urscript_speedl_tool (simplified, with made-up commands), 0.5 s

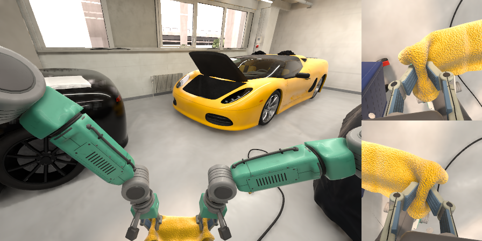R 84 553 293, -14 99 0, 99 14 0, 12. L -95 553 293, 14 99 0, 99 -14 -1, 12. Base. Head 0 26. Camera 1276, 0 44 90, 100 0 0

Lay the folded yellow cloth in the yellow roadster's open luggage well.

right: speedl(in_tool([0.000, 0.000, 0.000, 0.00, 0.00, 0.00]), a=5)
right: rq_move(240)
left: speedl(in_tool([0.000, 0.000, 0.000, 0.00, 0.00, 0.00]), a=5)
left: rq_move(241)
set_base([0.234, 0.000, 0.005])
set_head([0.00, 0.00])
